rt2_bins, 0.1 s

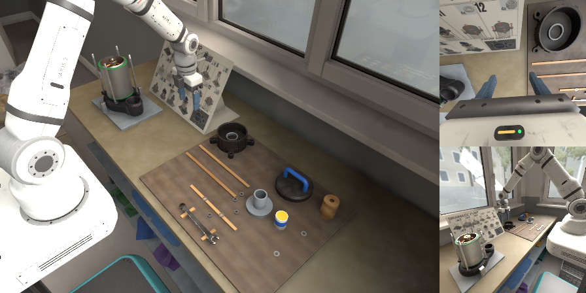R 579 114 168, 0 1 -100, -2 -100 -1, 72. Base. Camera 45 -650 809, 49 55 -68, 74 -67 -1

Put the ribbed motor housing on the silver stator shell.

0 138 109 120 128 128 128 88 128 128 128
